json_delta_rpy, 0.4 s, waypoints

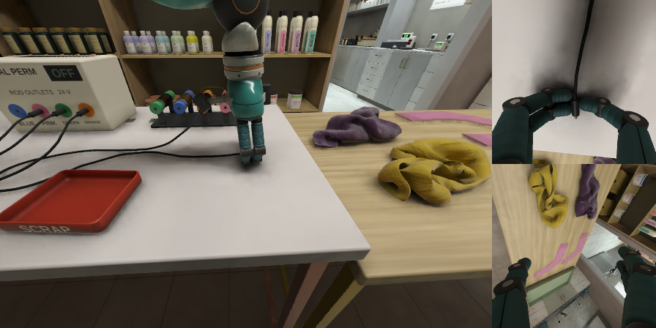R 452 -339 280, 70 -15 -70, 67 49 56, 126, tips 0 -75 146, 12 74 147, -12 74 147. L 492 68 -1, 2 -5 -100, 93 36 1, 8, tips 0 15 129, 12 -10 130, -12 -10 131. Base. Head 11 35. Camera 194 16 194, 80 15 -58, 19 -98 0

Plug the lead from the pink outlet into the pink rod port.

{"right": {"position": {"x": 0.0, "y": 0.2, "z": 0.4}}, "left": {"position": {"x": -0.1, "y": 0.2, "z": -0.3}, "rotation": {"roll": -0.1, "pitch": -0.2, "yaw": 0.7}, "grip": 0.00, "thumb": {"thumb_x": 0.0, "thumb_y": -9.3, "thumb_z": -4.6}, "index": {"index_x": 0.0, "index_y": 7.5, "index_z": -2.3}, "middle": {"middle_x": 0.0, "middle_y": 8.5, "middle_z": -3.4}}, "base": {"forward": 0.0, "left": -0.2, "turn_left": 0.0}}
